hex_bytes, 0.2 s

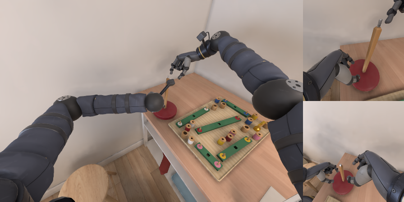R 123 298 533, -42 86 -28, -56 0 83, 27, tips 15 18 124, 15 76 125, 6 43 74, -10 41 66, -22 39 59. L 45 441 473, 46 82 35, 61 0 -79, 26, tips 15 -18 124, 15 -76 126, 7 -44 74, -10 -41 65, -21 -40 59. Base. Head 14 42. Camera 538, 0 67 74, 100 0 0

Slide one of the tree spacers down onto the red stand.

7D4802784800800800B8D8008008008008008008008008008008008008008008007CE7FC76E800800800B9D80080080080080080080080080080080D8087FA80E80B800800800800800
